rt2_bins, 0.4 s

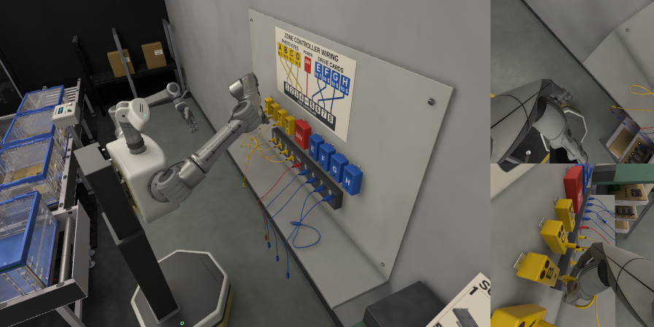R 730 36 1060, 63 20 -75, -23 -88 -42, 0, tips 18 41 121, 19 63 123, 7 49 68, -11 46 60. L 463 408 990, -24 -89 -38, -37 -28 89, 104, tips 9 10 133, 25 -112 135, 6 -113 135, -11 -113 131. Base. Camera -129 -1095 1856, 42 68 -60, 81 -58 -10

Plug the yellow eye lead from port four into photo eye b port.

0 130 128 128 132 140 121 254 128 128 128 128 128 128 128 128 128 128 128 128 128 128 128 128 128 128 0 128 128 128 128 128 128 128 128 128 128 128 128 128 128 128
